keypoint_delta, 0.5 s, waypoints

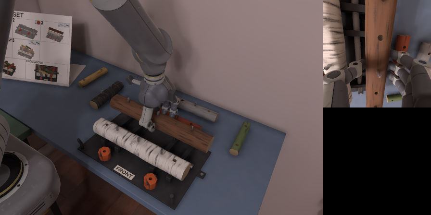R 7 550 603, 8 99 12, 53 -14 83, 50, tips 0 -38 175, 30 35 178, 0 35 178, -30 35 178. Base. Camera 640, 2 64 77, 100 -3 0

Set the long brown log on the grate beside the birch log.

R499511500508497512492502487t500522494i500489498m500487497r500489498 B500500500
